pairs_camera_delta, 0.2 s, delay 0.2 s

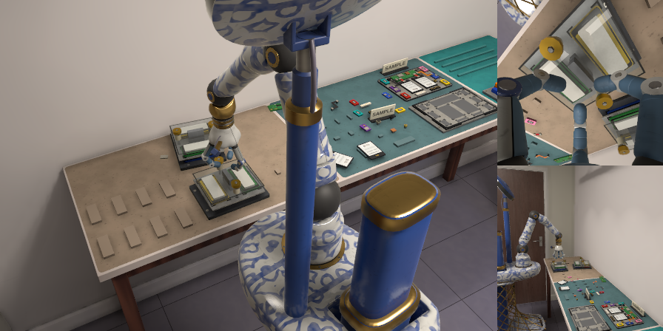R -64 -3 1450, 4 77 64, -72 -42 55, 38, tips 0 -27 132, 24 13 132, -23 13 133. Base. Camera 1046, -4 -76 -64

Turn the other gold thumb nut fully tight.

position x=-8 y=-10 z=+11 rotation rx=-1.3 ry=-28.6 rz=-23.5 grip=-1 thumb thumb_x=+0 thumb_y=+0 thumb_z=+0 index index_x=+0 index_y=+0 index_z=+0 middle middle_x=+0 middle_y=+0 middle_z=+0 | base forward=+0 left=+0 turn_left=+0.0
